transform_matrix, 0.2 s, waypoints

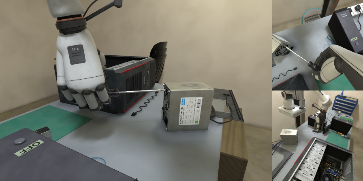R 304 631 149, 64 28 -72, -56 -47 -68, 24, tips 22 44 176, 30 89 178, 5 89 178, -17 87 173, -40 88 155. Camera -50 318 314, 82 46 -33, 49 -87 -1
matrix: 0.529 -0.559 0.638 0.304 -0.837 -0.468 0.284 0.631 0.140 -0.684 -0.716 0.149; gripper: 0.024; thumb: 0.022 0.044 0.176; index: 0.030 0.089 0.178; middle: 0.005 0.089 0.178; ring: -0.017 0.087 0.173; little: -0.040 0.088 0.155

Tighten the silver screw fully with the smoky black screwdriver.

matrix: 0.517 -0.491 0.701 0.305 -0.846 -0.420 0.329 0.627 0.133 -0.763 -0.632 0.150; gripper: 0.010; thumb: 0.019 0.064 0.170; index: 0.030 0.077 0.175; middle: 0.006 0.085 0.176; ring: -0.017 0.082 0.171; little: -0.039 0.089 0.155
